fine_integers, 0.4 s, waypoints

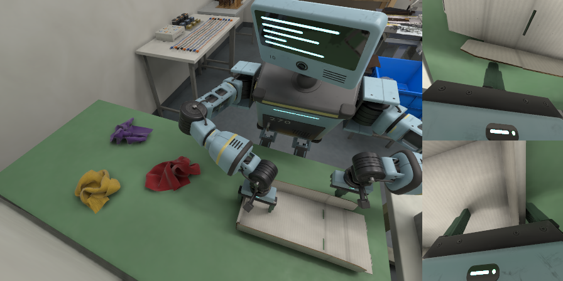R 493 -53 15, 0 -1 -100, 5 -100 1, 105. L 342 227 37, -13 0 -99, 6 -100 -1, 0. Base. Camera 855 -37 751, -61 -31 -73, -40 91 -5
49265,-5339,1550,31279,768,-27,10540,34183,22699,3682,-31296,-905,2016,0,0,0,0

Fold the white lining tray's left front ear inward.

49176,-5250,236,31048,796,-137,10630,36408,23500,3663,-31315,-897,1484,3,2,-1,-1
